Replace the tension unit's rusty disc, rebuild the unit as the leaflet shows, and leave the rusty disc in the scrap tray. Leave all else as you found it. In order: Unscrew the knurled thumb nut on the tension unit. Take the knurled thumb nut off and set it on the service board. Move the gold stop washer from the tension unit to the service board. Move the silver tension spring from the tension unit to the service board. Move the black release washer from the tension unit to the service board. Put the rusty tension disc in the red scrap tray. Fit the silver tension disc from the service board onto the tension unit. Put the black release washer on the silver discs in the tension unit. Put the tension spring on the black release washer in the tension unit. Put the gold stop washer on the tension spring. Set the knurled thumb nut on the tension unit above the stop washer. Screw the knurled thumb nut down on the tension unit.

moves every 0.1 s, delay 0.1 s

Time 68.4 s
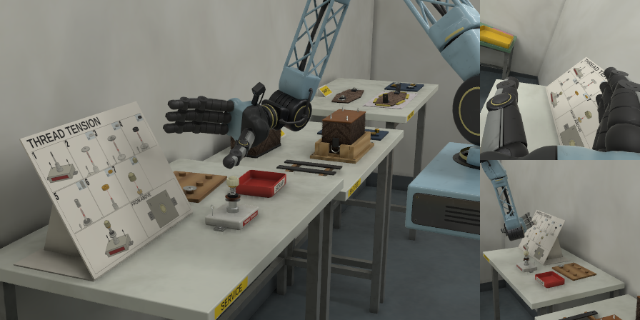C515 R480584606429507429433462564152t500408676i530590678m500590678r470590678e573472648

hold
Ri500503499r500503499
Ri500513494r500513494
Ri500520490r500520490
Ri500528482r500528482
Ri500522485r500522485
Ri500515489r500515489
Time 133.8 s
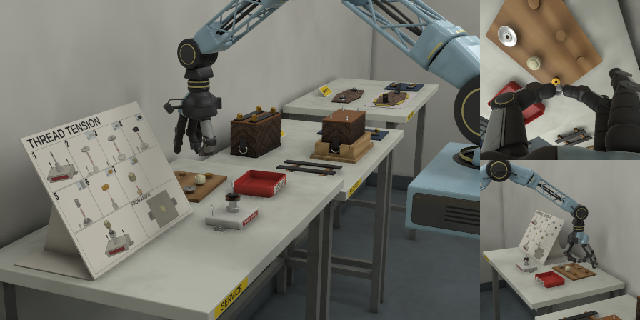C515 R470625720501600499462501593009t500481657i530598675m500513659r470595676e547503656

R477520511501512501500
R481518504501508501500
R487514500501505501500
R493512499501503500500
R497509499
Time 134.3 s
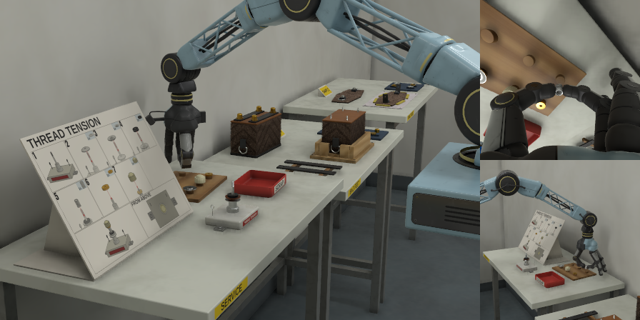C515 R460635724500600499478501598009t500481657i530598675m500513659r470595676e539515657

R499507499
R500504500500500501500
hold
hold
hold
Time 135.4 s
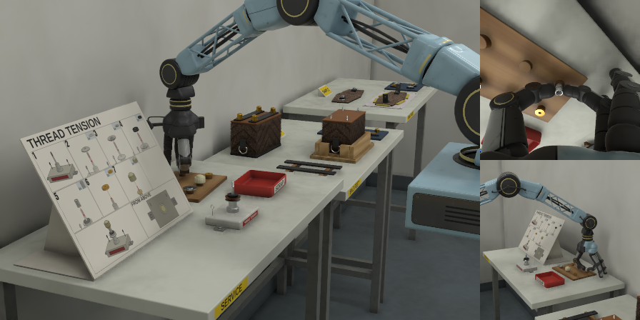C515 R460637724500600500479500598011t500480657i530598675m500515660r470595676e539516657

Rt500496500i500501499m500503500r500502499
Rt500492500i500510494m500509500r500511495
Ri500515491m500509500r500516491
Rt500496500i500519487m500506500r500521488
Ri500515489r500519488
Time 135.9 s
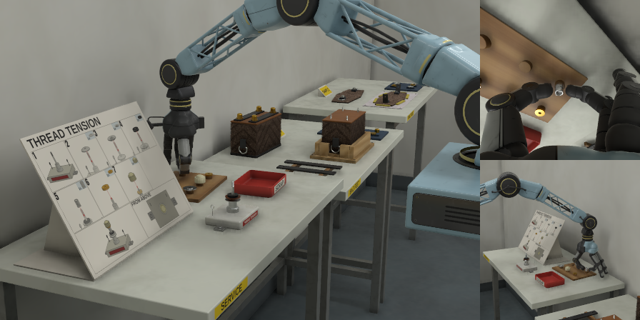C515 R460637724500600500479500598026t500474657i530609669m500523660r470606670e539516657

Ri500512491r500514490
R500499500i500508494
R500496500r500503497
R500492500r500502498
R500487500r500502498
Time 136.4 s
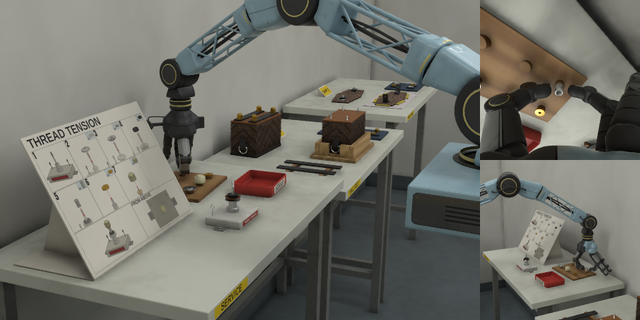C515 R460636724500600500479500598027t500473657i530624657m500524660r470623659e539515657

R501483500r500504496
R504483500500499500500r500504496
R508485501500497500500
R514486499500494500500e514482502
R520483495500491500500r500504496
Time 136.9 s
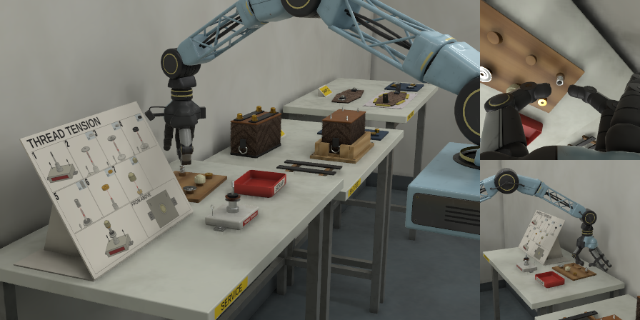C515 R462629724500600500476500597027t500473657i530624657m500524660r470622659e543509656

R527481487500487500500
R529480478500484500500
R530482471499482499500r500503497
R528485468499481499500
R524488467499480499500
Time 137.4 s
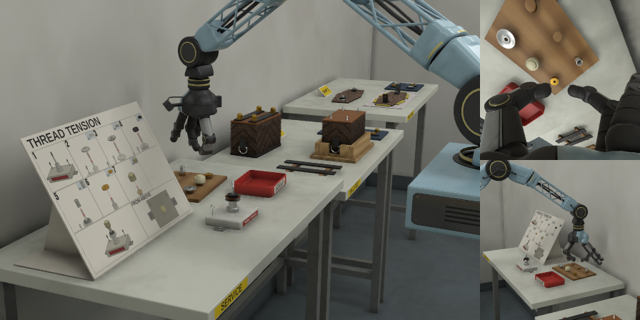C515 R474621716499600500455499589027t500473657i530624657m500524660r470622659e553493653

R522490466499480499500r500503497
R520491466499480499500
R518492466499480499500
R517493467499480499500
R516494466499480500500r500503497
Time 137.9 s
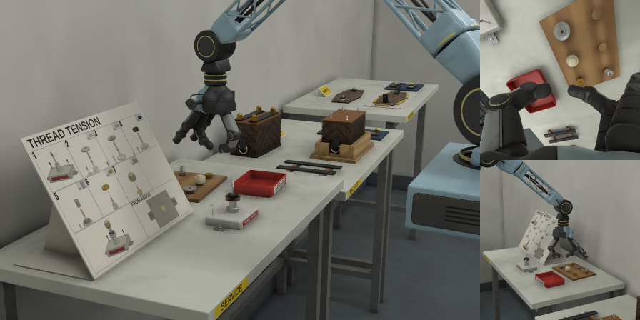C515 R486615697500600500424500565027t500473657i530624657m500524660r470621661e564475645

R516495466500480500500e518482492
R514496465500480500500e516483491
R513496465499480499500r500503497
R512497464499480499500
R512498463499480499500r500503497
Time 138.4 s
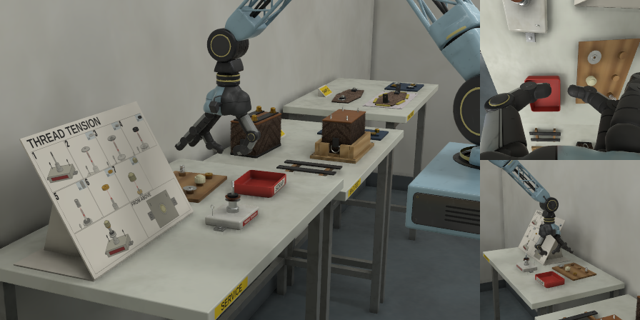C515 R494613679500600500406500534027t500473657i530624657m500524660r470619662e572466640

R512498462499480500500r500503497
R511499460499480499500r500506494
R508499458500480500500
R506502456500480500500
R503503456499481500500
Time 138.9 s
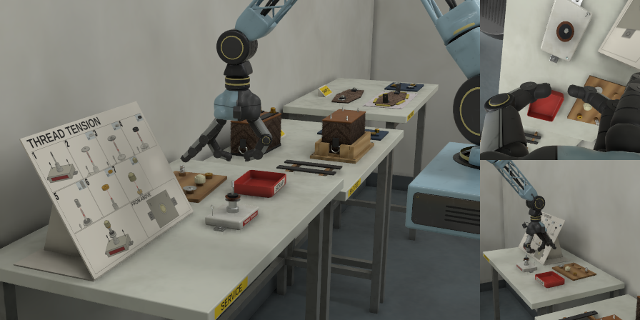C515 R499612659499600501400499498027t500473657i530624657m500524660r470618662e577460632

R498505459499484499500
R493507465499487499500
R489508474500490500500
R489509484500493500500
R492511493
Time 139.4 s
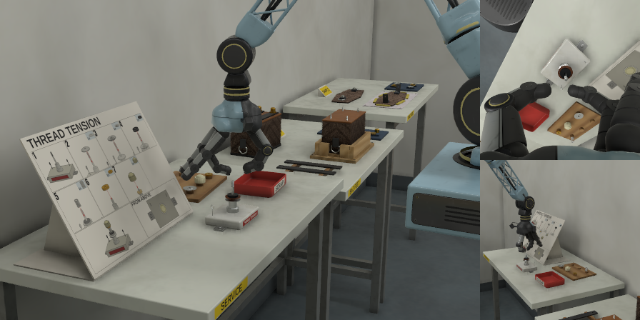C515 R498615642500600500403500475027t500473657i530624657m500524660r470619662e574459629

R496515498
R499518500
R500519500e491511510
R501517500e493510509
R500513501e494507506
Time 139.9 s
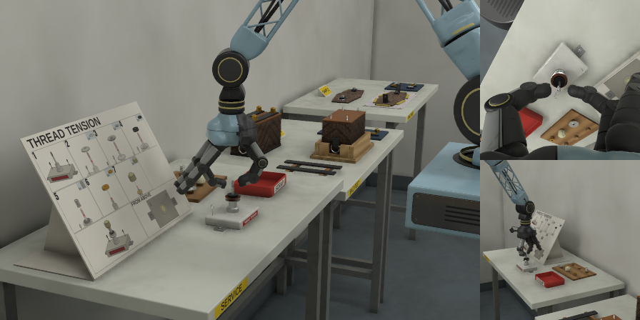C515 R496623640500600500404500472027t500473657i530624657m500524660r470619662e568465633

R500508500e495504502
R500506500e496503501
hold
hold
hold
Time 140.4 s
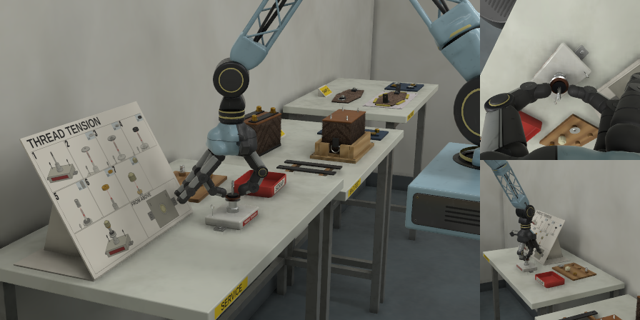C515 R496627640500600500404500472027t500473657i530624657m500524660r470619662e566466633

hold
Rt500502500m500499500
Rt500505500m500495500
hold
Rt500504500m500495500
Rt500503500m500495500
Rt500498500m500499500
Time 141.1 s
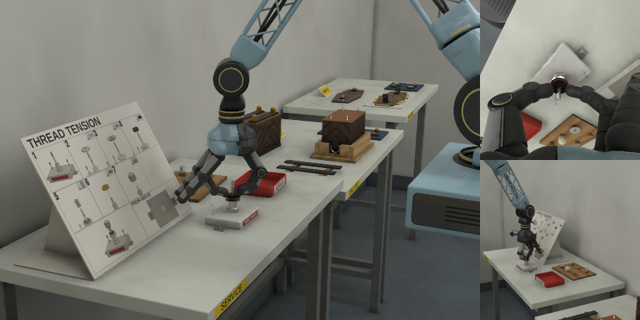C515 R496627640500600500404500472019t500477658i530624657m500519660r470619662e566466633

Rt500501499i500499501m500496498r500505496
Rt500503498i500495504m500493496r500501499
Rt500504498i500492507m500493496r500497502
R500497500t500506498i500492507m500490496r500494505
R500493500t500507497i500492506r500494504
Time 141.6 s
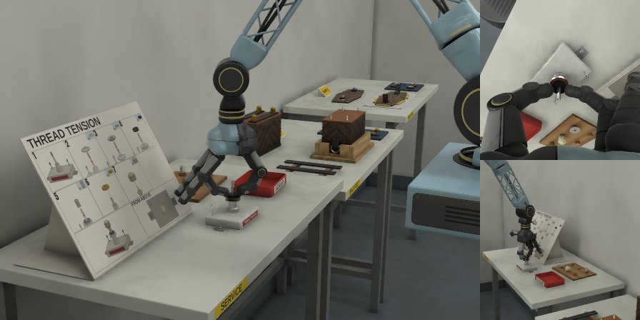C515 R496627640500600500404500472018t500477658i530619662m500518659r470615665e566466633

R500487500i500492506m500489496r500496502
R501483500t500508496i500493505m500489495r500497502
R501481500i500493505r500493505
R500481500i500495503r500492505
R500482499r500495503
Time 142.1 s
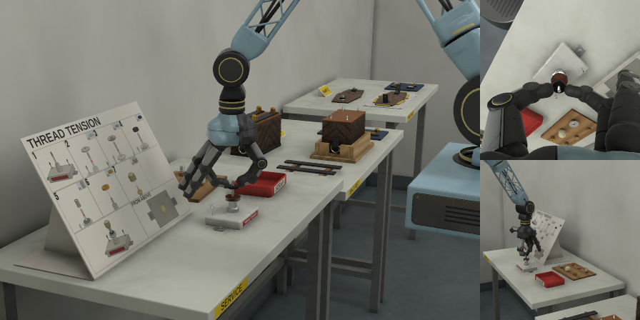C515 R496620640500600500404500472018t500477658i530609669m500518660r470610669e570463631

R501484500i500499500r500500499
R506488505i500497501r500499500
R511492510i500496502r500497502
R514493519i500494503r500494503
R514493527i500494503
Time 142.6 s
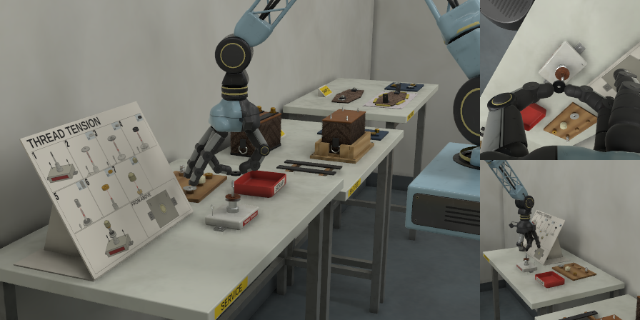C515 R498613643500600500404500472018t500477658i530603673m500518660r470603673e577459630

R510494538r500498501
R504496546i500496502r500497501
R495499552
R488501554i500497501
R482505554500500499500r500498501
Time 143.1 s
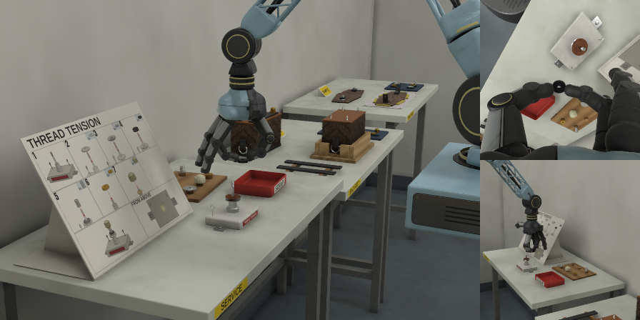C515 R500611664500600500404500472018t500477658i530597676m500518660r470596676e579463640

R478506552e489527532
R474509550
R472511548
R467513544
R464515541
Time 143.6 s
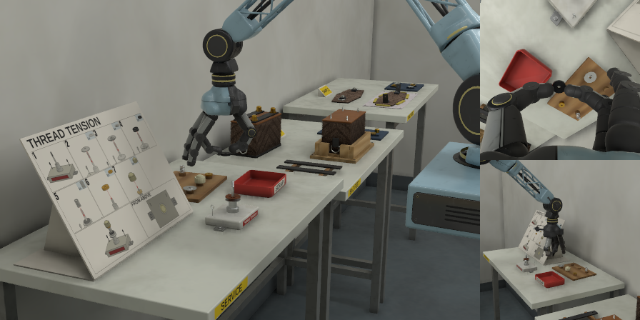C515 R487615690501600499404501472018t500477658i530595676m500518660r470595677e571479655

R462517538
R459520533
R458522525
R459524517
R464523508
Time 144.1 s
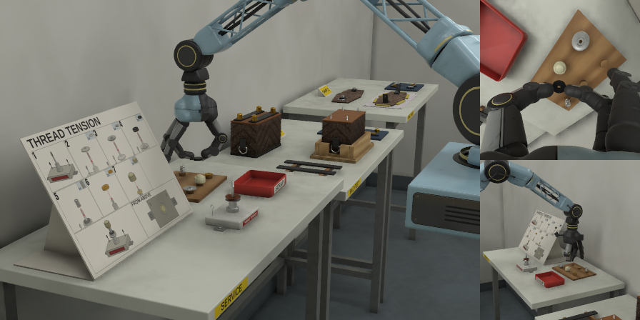C515 R467625707501600499404501472018t500477658i530595676m500518660r470595677e555501663

R469520501501499501500
R476516496
R482513494
R489511495
R495509497
